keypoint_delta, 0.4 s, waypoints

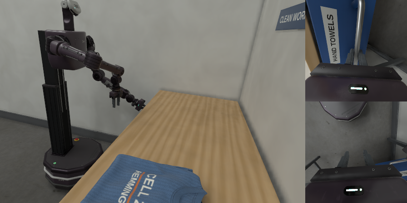R -254 575 1375, 0 100 0, 45 1 89, 44. L 11 701 1596, 87 42 -25, -41 91 11, 14. Base. Camera 1372, 2 36 93, 100 -7 0

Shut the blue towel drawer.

R500500500499500500499500500 L500500500490523503510479498 B500500500
